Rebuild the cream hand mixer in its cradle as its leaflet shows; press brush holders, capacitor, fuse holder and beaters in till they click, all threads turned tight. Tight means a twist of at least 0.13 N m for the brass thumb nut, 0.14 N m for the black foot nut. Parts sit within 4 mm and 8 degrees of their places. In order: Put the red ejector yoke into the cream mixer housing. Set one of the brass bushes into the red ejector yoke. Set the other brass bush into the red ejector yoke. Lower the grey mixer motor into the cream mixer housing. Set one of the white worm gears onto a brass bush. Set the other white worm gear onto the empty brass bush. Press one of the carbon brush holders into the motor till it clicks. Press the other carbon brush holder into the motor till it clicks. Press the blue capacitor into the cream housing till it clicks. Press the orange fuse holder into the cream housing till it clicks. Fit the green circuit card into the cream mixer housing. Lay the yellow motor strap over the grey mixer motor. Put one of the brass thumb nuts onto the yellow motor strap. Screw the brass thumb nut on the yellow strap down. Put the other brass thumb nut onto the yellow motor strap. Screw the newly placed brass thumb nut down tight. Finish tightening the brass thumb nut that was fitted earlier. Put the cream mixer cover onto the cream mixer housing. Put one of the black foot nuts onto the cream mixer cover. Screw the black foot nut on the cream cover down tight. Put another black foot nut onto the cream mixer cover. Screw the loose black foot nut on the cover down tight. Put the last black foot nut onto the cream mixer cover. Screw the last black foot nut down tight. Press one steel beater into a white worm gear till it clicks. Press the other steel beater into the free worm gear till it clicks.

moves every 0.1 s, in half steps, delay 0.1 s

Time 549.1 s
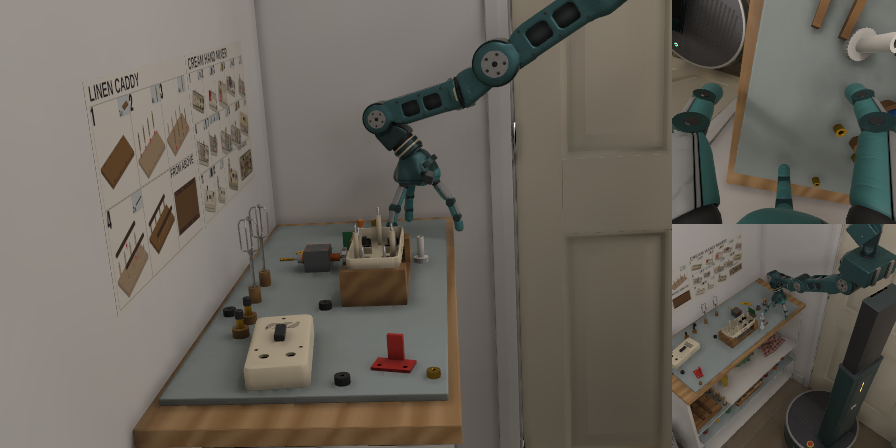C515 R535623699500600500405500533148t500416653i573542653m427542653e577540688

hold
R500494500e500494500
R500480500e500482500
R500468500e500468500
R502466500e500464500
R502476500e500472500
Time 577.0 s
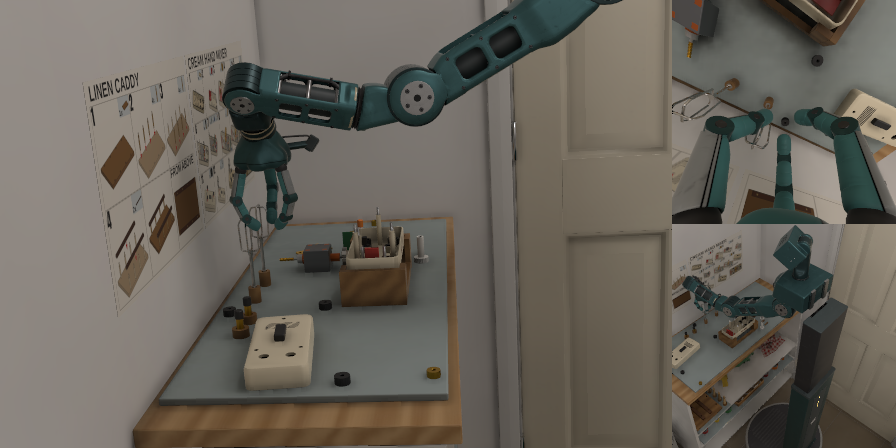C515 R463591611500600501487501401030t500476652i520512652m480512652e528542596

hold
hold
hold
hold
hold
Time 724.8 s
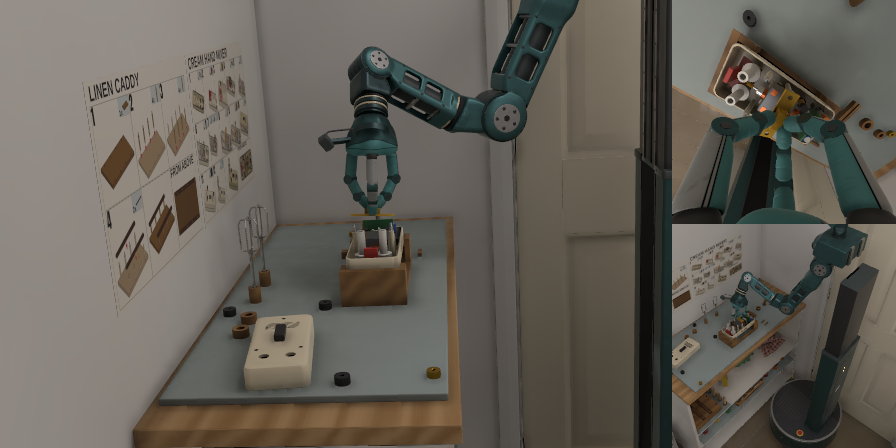C515 R510594630497600500506500600008t500480653i508504649m493504649e572562661

R502506502
Rt500510496i499499499m502499499
Rt500509496
R500500500
hold
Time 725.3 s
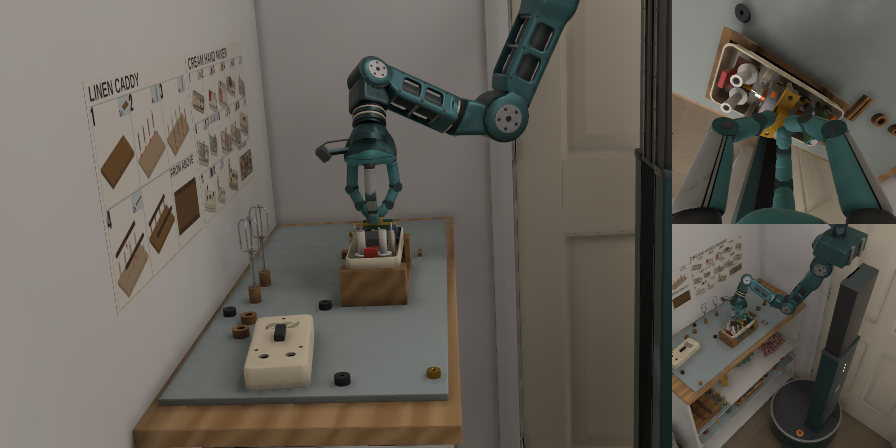C515 R510597630500600500512500599009t500480653i508505649m492504649e573562661

R498496498514500498500
R499490492541498494500
R497490488545498495500
R499494490524498499500
R500498496
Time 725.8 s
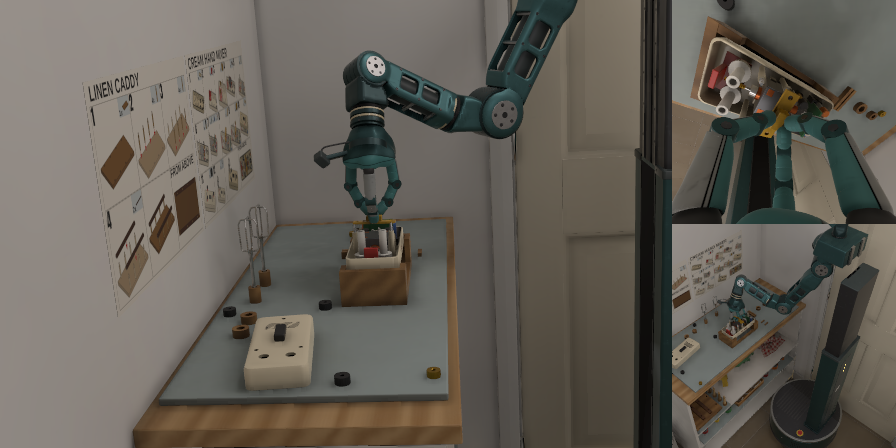C515 R510595630502598521510479597009t500480653i509505649m492504650e568559655

hold
hold
hold
R500502500504500498500
R498506498508500499500
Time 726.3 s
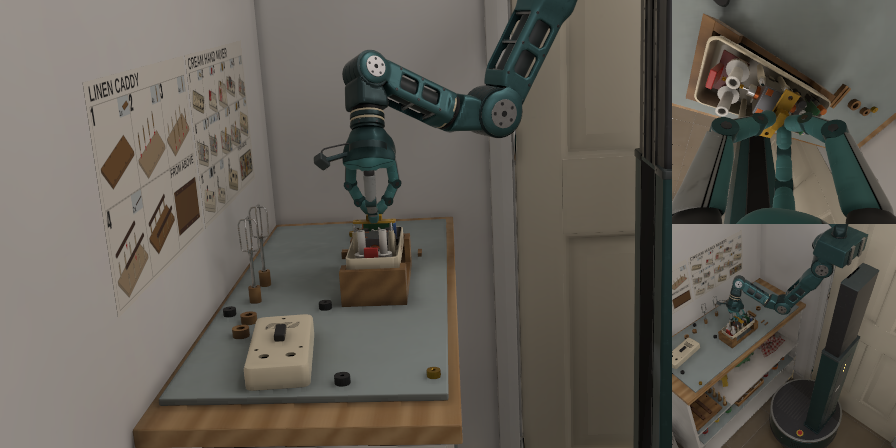C515 R510595629502597524510476597009t500480653i509505649m492504650e568559654

R498508498
R500508500
R502510502
R502510502
R500514500
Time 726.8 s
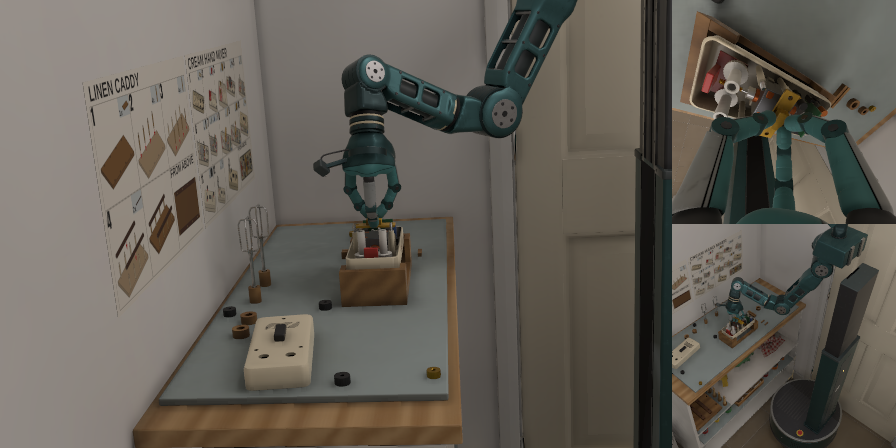C515 R510597629502596527510473596009t500480653i509505649m492504650e568559653

R500518500
R500512500
R500504500
hold
hold
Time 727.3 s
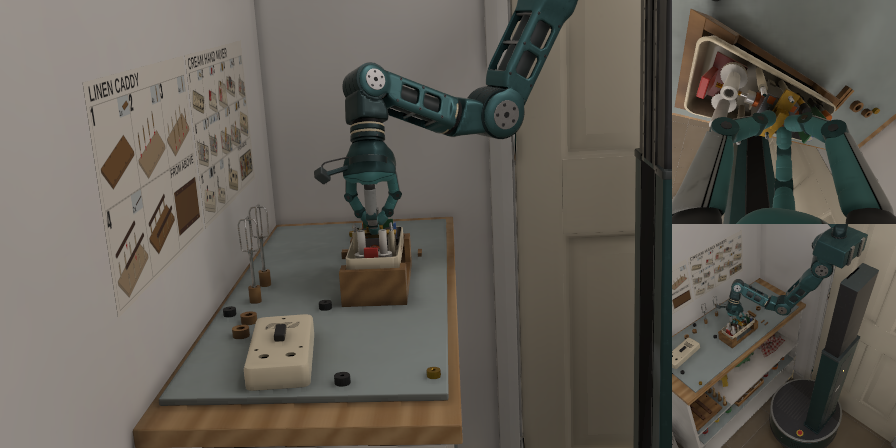C515 R510600629502596527510473596009t500480653i509505649m492504650e569559654

R500502500t500508497i499500500m501500499
Rt500502498i505503501m495503501
R500498500t500496500i511507503m488507503
R500492500t500494500i513507503m486508503
R500484500t500493500i510506502m488507502
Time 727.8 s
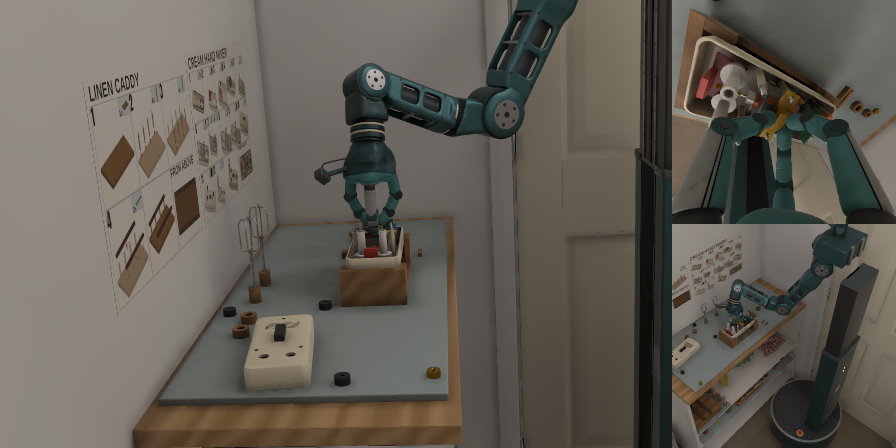C515 R510600629502596527510473596015t500480652i512507650m488507650e569559654

R500480500t500496500m494503501
R498474504498500502500t500499500
R495468511496502502500
R492460533494506503500
R494458560494510503500
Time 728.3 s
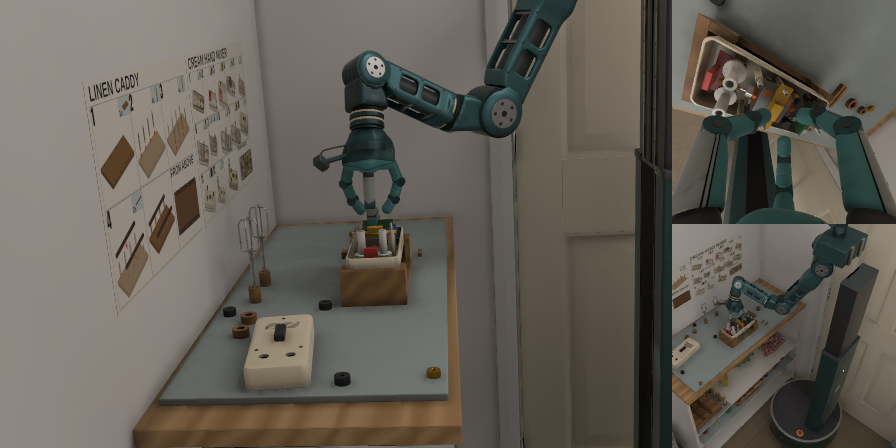C515 R509594630502597525511475596035t500474653i522513652m477513653e568559654

R495472586494514501500
R493486602496518502500
R490498610496518502500
R488504609494516501500
R488512607494514501500
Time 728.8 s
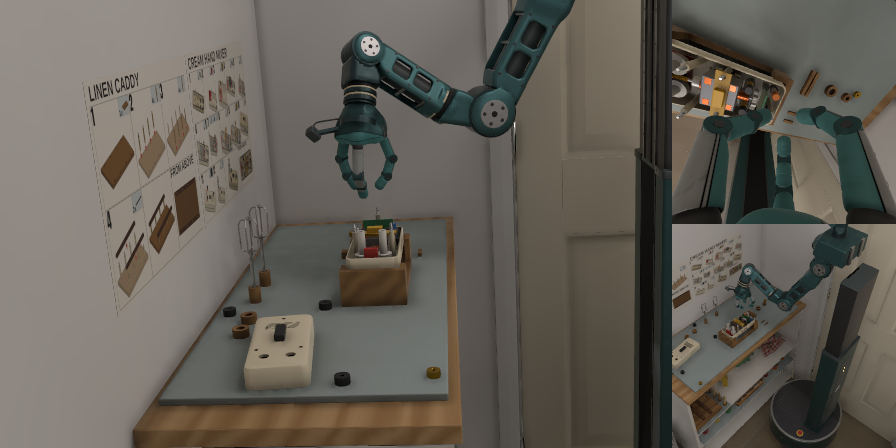C515 R507588653502598519524481595035t500474653i522513652m477513653e568560665

R489522605494512501500
R489534601494510501500
R489546597492508499500
R492556594492508499500
R490560589490508499500
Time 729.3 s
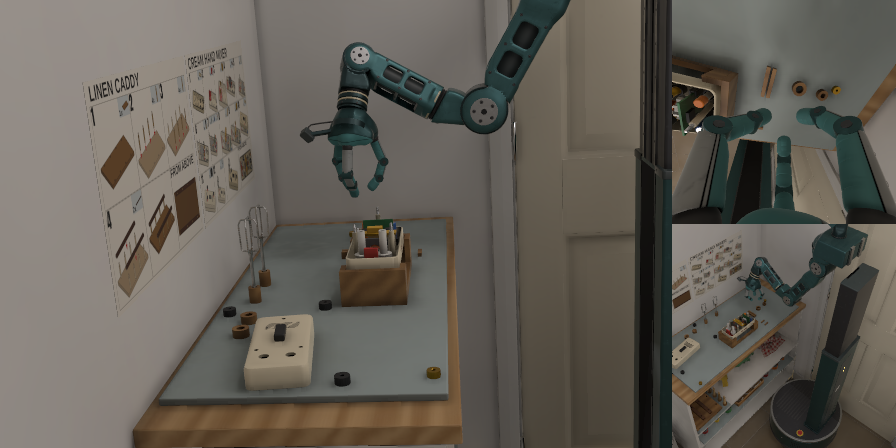C515 R504596681503599512534488593035t500474653i522513652m477513653e568560678

R491562587490508501500
R489564585492508503500
R489566583493508505500
R489568579493510507500
R495558562497508506500
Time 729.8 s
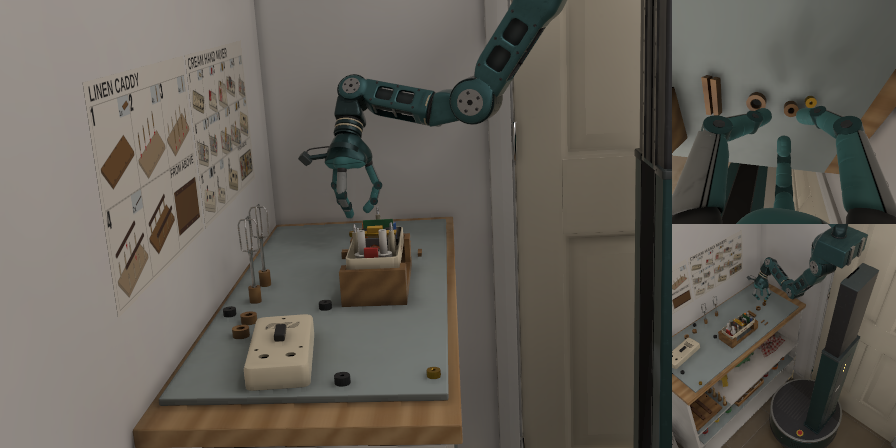C515 R501613704503600502541497591035t500474653i522513652m477513653e566557690

R500544540500504504500
R500524518
R500508504500502502500
hold
hold
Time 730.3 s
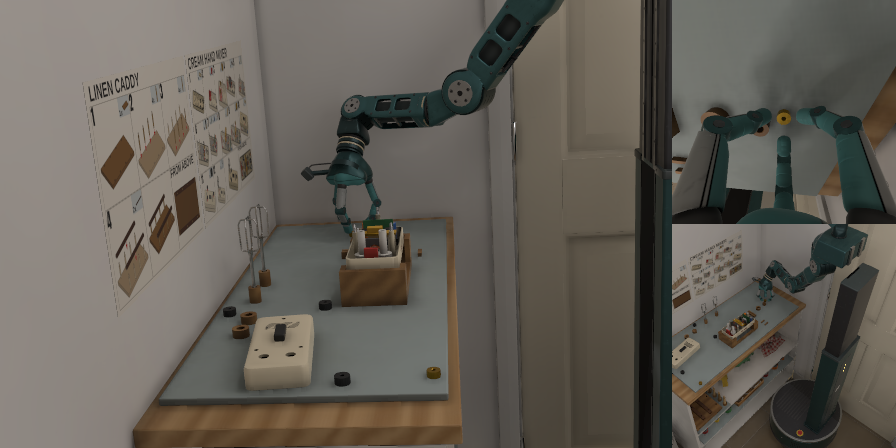C515 R500623714500600500545500589035t500474653i522513652m477513653e564553696

hold
hold
R500512500t500505500i496498500m505497500
R498522500
R498518500t500505500i496498500m505497500
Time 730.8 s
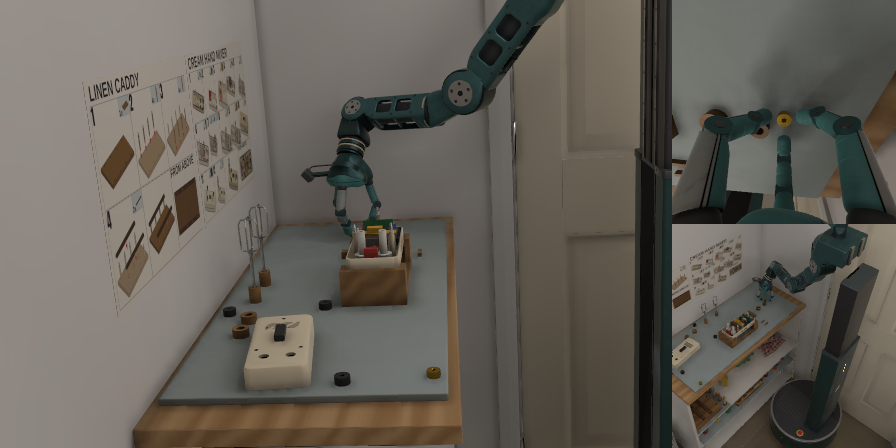C515 R500625714500600500546500589031t500476653i521512652m479512653e564553696

R498510500t500505500i496498500m505497500
Rt500505500i496498500m505497500
Rt500505500i496498500
Rt500505500i496498500m506497499
Rt500505500i496498500m507496499
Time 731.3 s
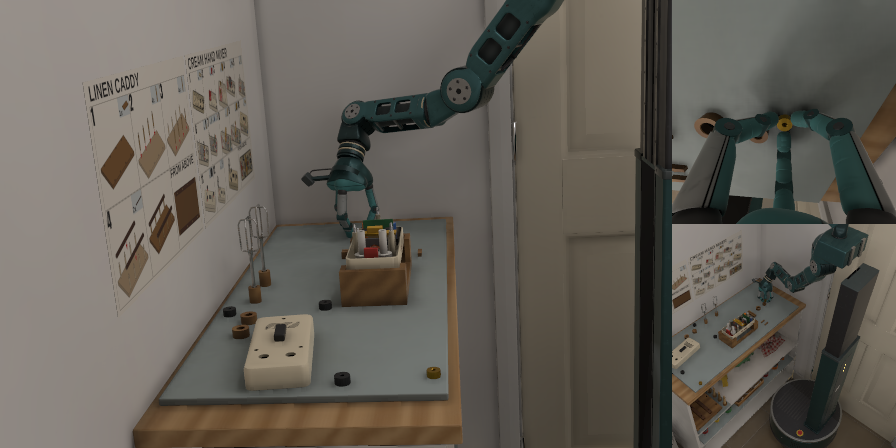C515 R500626714500600500546500589019t500484653i516509652m484509654e563552696

Rt500505500i496497500
Rt500503498i497498498m505497497
Rt500505497i493496496m509495495
Rt500508495i489494493m513492492
R500496500
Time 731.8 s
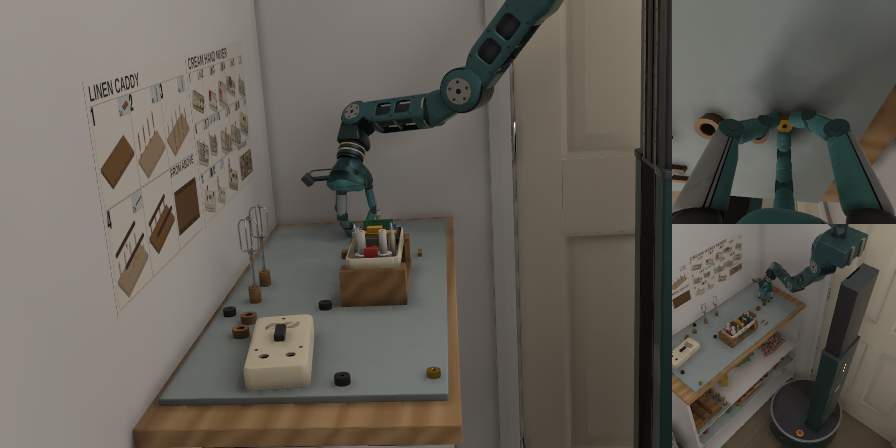C515 R500626714500600500546500589014t500486652i514508652m486508653e563552696

R500486500t500508496
R500478496
R499472488500498500500
R502462462500492500500
R503450436500488500500
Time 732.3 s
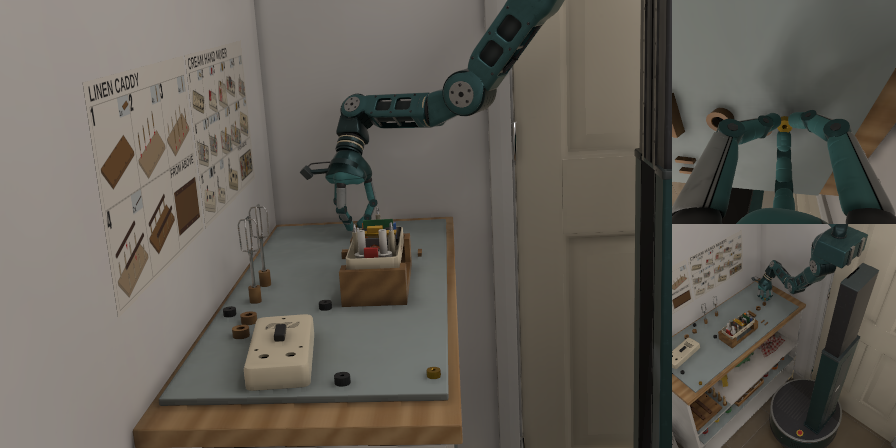C515 R500621712500600500544500590013t500487652i513508652m486508653e564554695

R501444416500482500500
R500440407500478498500
R502440406500474498500
R502442408500474500500
R502446404498472500500
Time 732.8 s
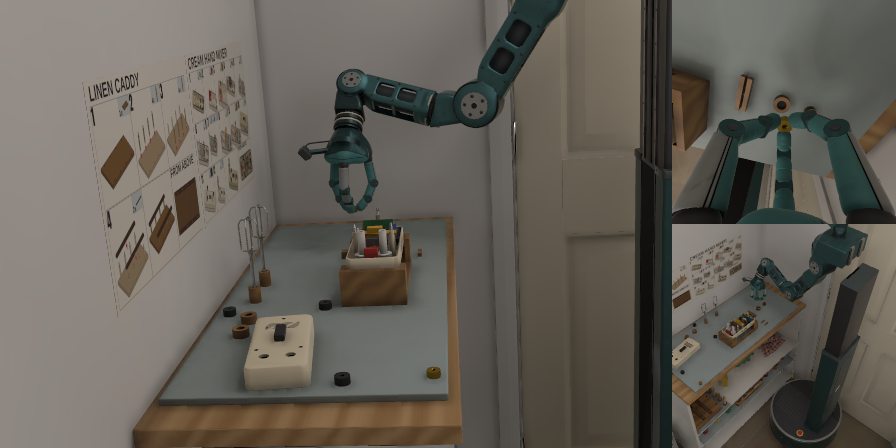C515 R501605689499600501526499597013t500487652i513508652m486508653e567558685

R501450401498470498500
R501462398498470498500
R501474394498470500500
R502486390500472500500
R502492390500472500500
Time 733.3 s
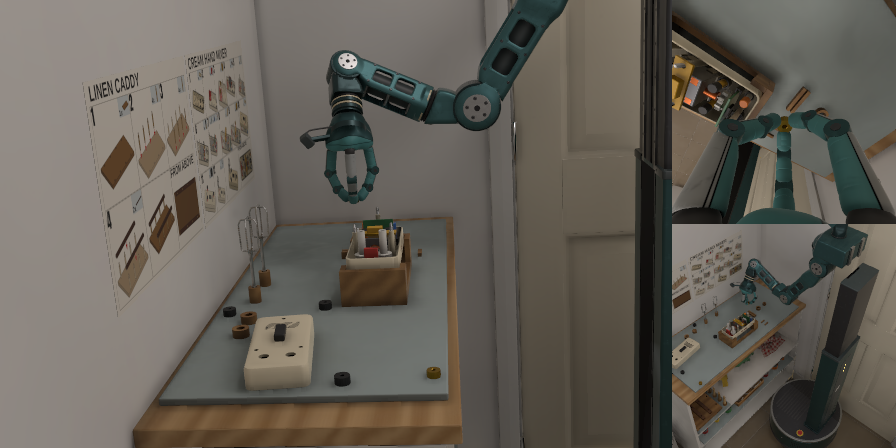C515 R501595661500600500499500600013t500487652i513508652m486508653e564558674

R502498390498476500500
R501500394498478500500
R502504406498484500500
R500508426498488500500
R501512456
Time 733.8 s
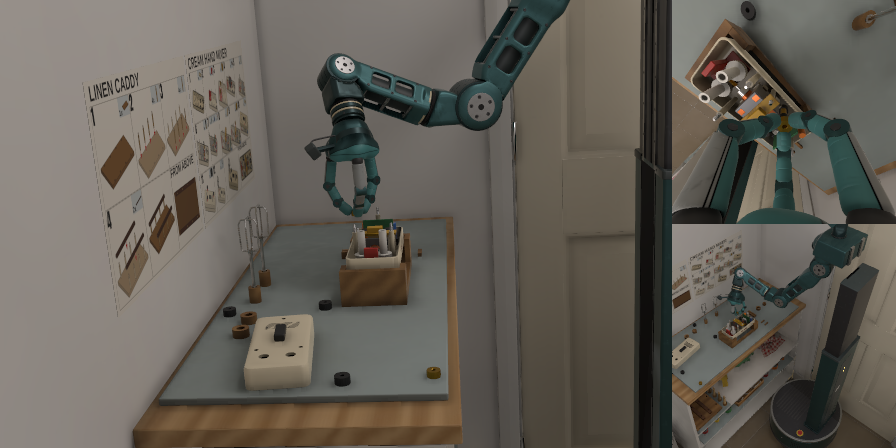C515 R502595633500600500479500598013t500487652i513508652m486508653e561556662

R500514482
R500510496500500500500i490495495
hold
R500500502
hold
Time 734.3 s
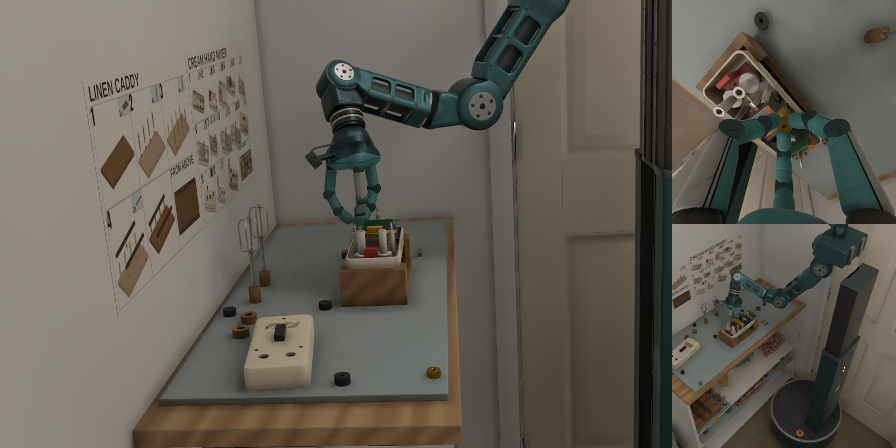C515 R502597629500600500477500597013t500487652i513508652m486508653e561556659

Ri490496495
R500502498498500500500
R500504496498500498500
R500506498
R498508498
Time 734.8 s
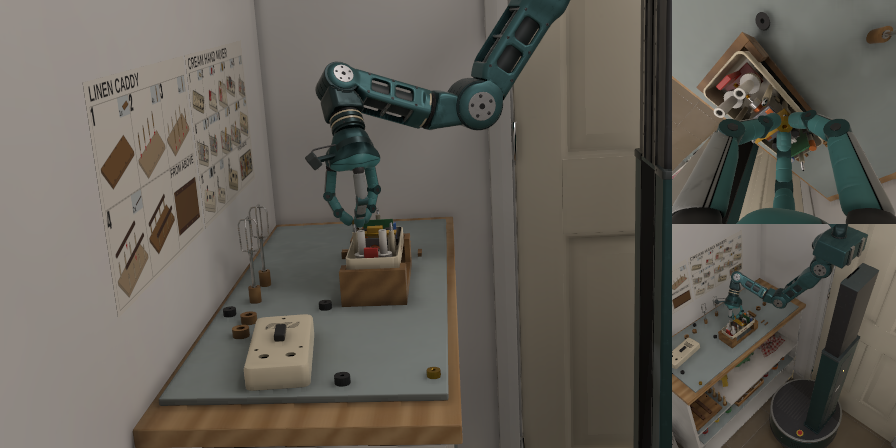C515 R502598629501600500478501597013t500487652i513508652m486508653e561556659

R498510500
R500510500i490496495
R502508500i490496495
R502506500i490496495
R500506500i490496495
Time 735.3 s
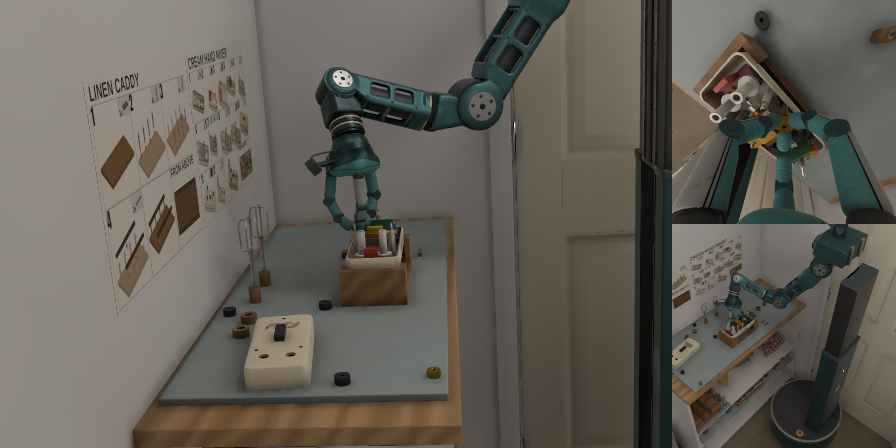C515 R502600629501600500478501597013t500487652i513508652m486508653e561556659

Ri490496495
R500504500i490496495
Ri490496495
Ri490496495
Ri490496496
R500502500t500506497i493497497m509494495
Rt500502499i497499499m503498499
R500500500t500499500i501500500m499500500
R500498500t500499500m499501500
R500496500t500498500i502501500m498501500
